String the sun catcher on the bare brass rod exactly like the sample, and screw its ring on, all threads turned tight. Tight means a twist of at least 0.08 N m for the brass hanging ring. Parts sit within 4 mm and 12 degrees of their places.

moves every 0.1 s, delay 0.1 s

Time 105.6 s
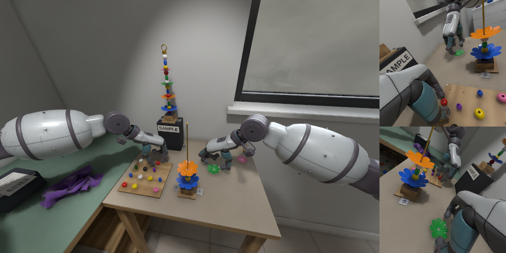C530 R530610350500600500410500544034t524521639i523596640m509555593e641569269 L464610357507599488414500450013t521465653i523418655m509445593e348547283 E510530

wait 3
Li500502499
Lt500496500i501506500
hold
Lt500496500i500504500
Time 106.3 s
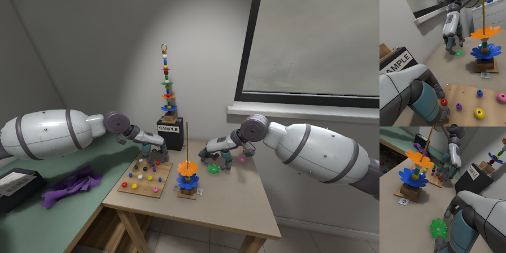C530 R530610350500600500410500544034t524521639i523596640m509555593e641569269 L464610357507599488414500450011t521465653i523420655m509445593e348547283 E510530

Lt500496500i500506500
hold
Lt500499500i500502499
Lt500495498i501506497m500500498
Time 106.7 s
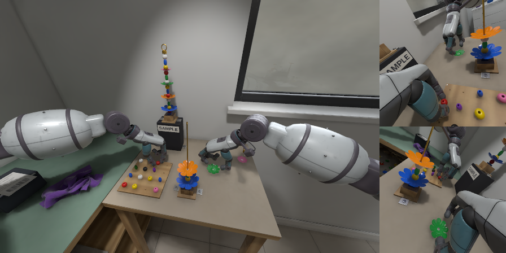C530 R530610350500600500410500544034t524521639i523596640m509555593e641569269 L464609357507599488414500450005t521461653i524426656m509445593e348547283 E510530

Lt501489497i502510496m500501496
Lt501488496i502512496
Lt501488497m500500496
Lm500500496
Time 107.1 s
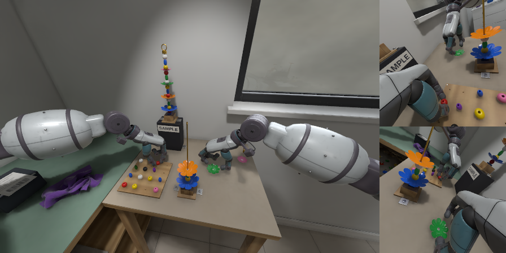C530 R530610350500600500410500544034t524521639i523596640m509555593e641569269 L464610357507599488414500450003t522460653i524427654m509446590e348547283 E510530

Lm500500496
Lm500500496
hold
Lm500500496
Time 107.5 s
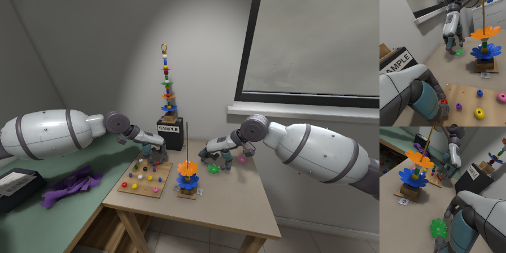C530 R530610350500600500410500544034t524521639i523596640m509555593e641569269 L464610357507599488414500450003t522459653i524427654m509446585e348547283 E510530

hold
Lm500500497
L500497500m500499497
L500492500
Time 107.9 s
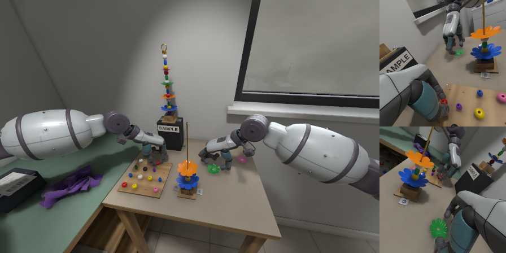C530 R530610350500600500410500544034t524521639i523596640m509555593e641569269 L464610357507599488414500450003t522459653i524427654m509446581e348547283 E510530

L500484499
L501476498
L506465495500503500500
L512456490500505500500e504487506
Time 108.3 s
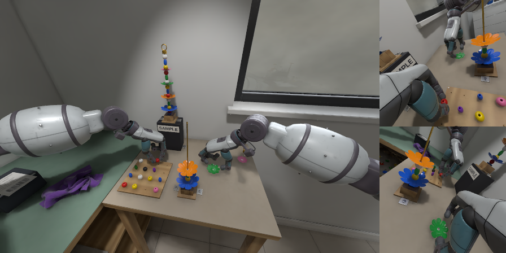C530 R530610350500600500410500544034t524521639i523596640m509555593e641569269 L464603357507599488414500450003t522459653i524427654m509445579e348545283 E510530

L516452487500506500500e505485508
L517451486500506500500e506485509
L516451486499506501500e508486511
L516450487499507501500e509484512
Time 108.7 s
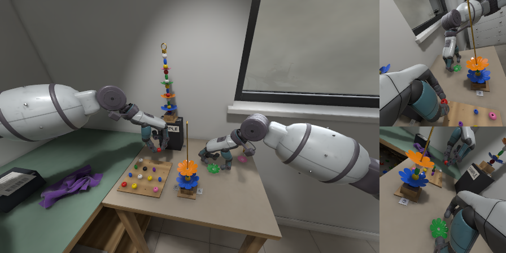C530 R530610350500600500410500544034t524521639i523596640m509555593e641568269 L470582352506599488410501457003t522459653i524427654m509445578e349539286 E510530

L516451487499507500500e512484514
L517452486499506500500e511484513
L516452486500506500500e512484513
L516451486500506500500e514483515
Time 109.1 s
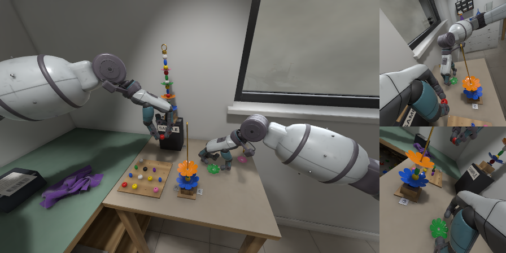C530 R530610350500600500410500544034t524521639i523596640m509555593e641569269 L478559345504599487406500467003t522459653i524427654m509445578e356531292 E510530

L516451486499506500500e515481514
L517452486499507500500e518477515
L522457482500506500500
L527464477500505500500
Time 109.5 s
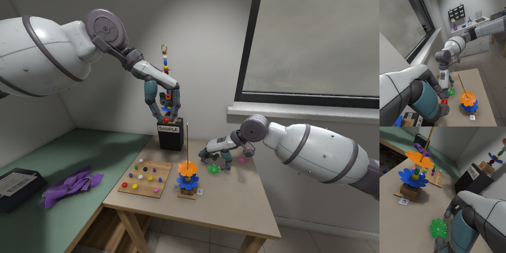C530 R530611350500600500410500544034t524521639i523596640m509555593e641569269 L484541340503599487403500475003t522459653i524427654m509445578e361524297 E510530

L531478474
L533491472e517487512
L525503479e511491507
L513509488e504499503
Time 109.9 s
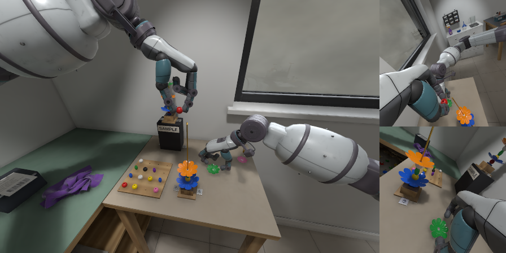C530 R530611350500600500410500544034t524521639i523596640m509555593e641569269 L497530329502599487402500479003t522459653i524427654m509445578e369517303 E510530

L504508496
hold
L500501500
hold
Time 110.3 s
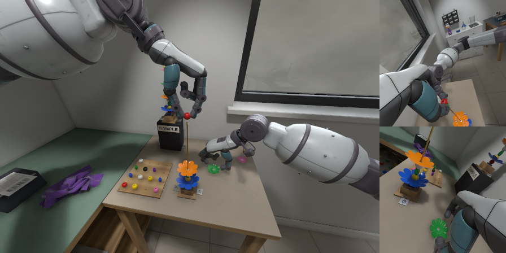C530 R530610350500600500410500544034t524521639i523596640m509555593e641569269 L501532326503599486402500479003t522459653i524427654m509445578e370517304 E510530

hold
hold
L499501501
L499502500
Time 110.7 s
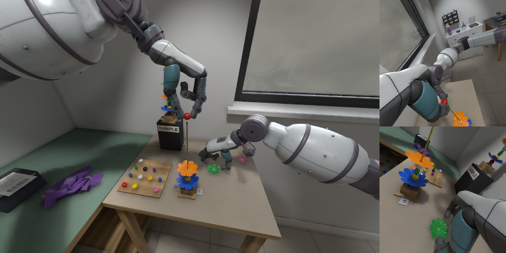C530 R530610350500600500410500544034t524521639i523596640m509555593e641569269 L501533326503599486402500479003t522459653i524427654m509445578e370517304 E510530

L500504500
L500505500
L500506500
L500506500
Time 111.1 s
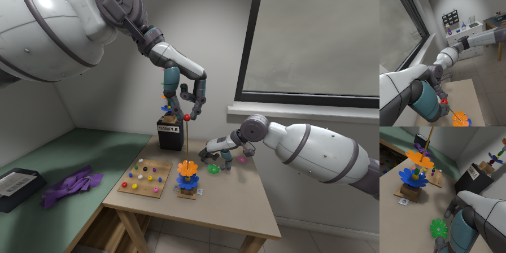C530 R530610350500600500410500544034t524521639i523596640m509555593e641569269 L501534326503599486402500479003t522459653i524427654m509445578e369518304 E510530

L500506500
hold
L500501500
L500500500
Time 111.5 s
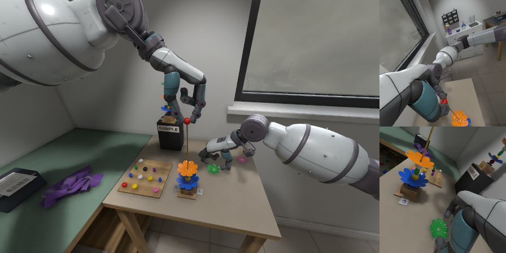C530 R530610350500600500410500544034t524521639i523596640m509555593e641569269 L501536326503599486402500479003t522459653i524427654m509445578e369519304 E510530

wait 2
L500505500499500500500
L500514501498500500500
L500523501497500499500
L500529502496500499500e495515499
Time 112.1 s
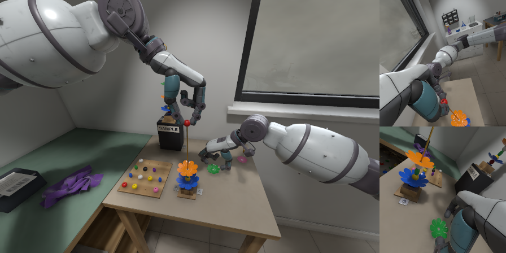C530 R530610350500600500410500544034t524521639i523596640m509555593e641569269 L501540326503599484402500479003t522459653i524427654m509445578e368522304 E510530

L499532502495500499500e495513498
L499532501494500499500
L500532500496500499500
L500532500
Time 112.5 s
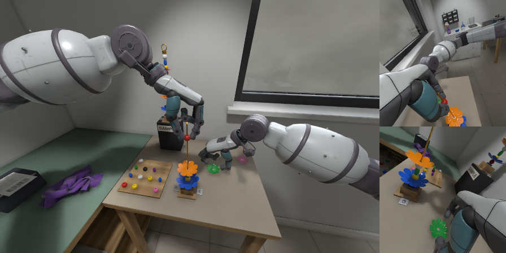C530 R530610350500600500410500544034t524521639i523596640m509555593e641569269 L501552326504597478402499479003t522459653i524427654m509445578e367527304 E510530

L500532501
L500532500e495511497
L500532500500500499500e496511497
L500531500e496511497
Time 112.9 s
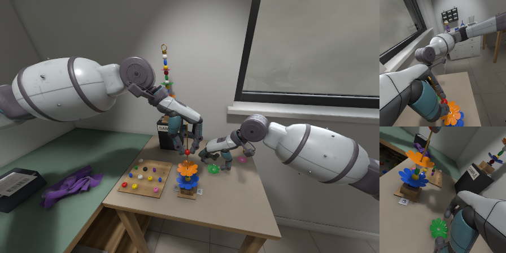C530 R530610350500600500410500544034t524521639i523596640m509555593e641569269 L501568326505597476402500479003t522459653i524427654m509445578e365534303 E510530

L500528500
L500521500i501510497
L500514500t501495499i501505499
L500505500t500501500i501500500
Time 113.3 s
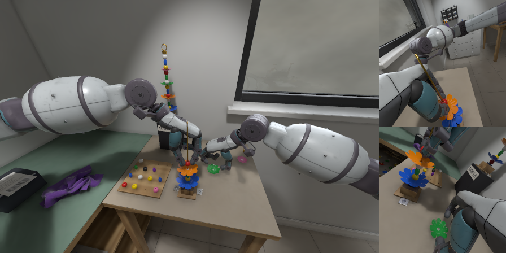C530 R530610350500600500410500544034t524521639i523596640m509555593e641569269 L501578326505597476402500479003t522459653i524427654m509445578e364538302 E510530

L500501500i500500499
Lt500501500i500499500
hold
Lt500501500i500499500
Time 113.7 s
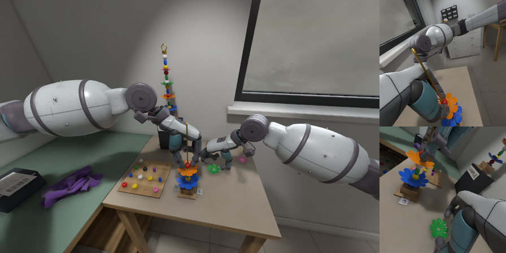C530 R530610350500600500410500544034t524521639i523596640m509555593e641569269 L501579326505597477402500479006t522461653i524425655m509445578e364538302 E510530

Lt500504500i499496500
hold
Li499496500m500500502
Lm500501509
